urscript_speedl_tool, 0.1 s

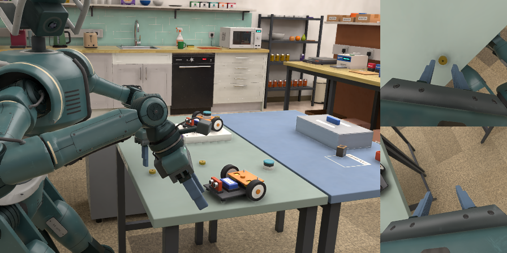R 29 361 763, 51 86 4, 8 0 -100, 58. L -121 489 1297, 0 100 0, -76 0 -65, 40. Base. Camera 535, 1 27 96, 100 -3 0

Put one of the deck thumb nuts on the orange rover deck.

speedl(in_tool([0.000, 0.000, 0.000, 0.00, 0.00, 0.00]), a=5) # right
rq_move(121) # right
speedl(in_tool([0.002, -0.005, 0.035, 0.00, 0.00, 0.00]), a=5) # left
rq_move(161) # left
set_base([0.000, 0.000, 0.00])
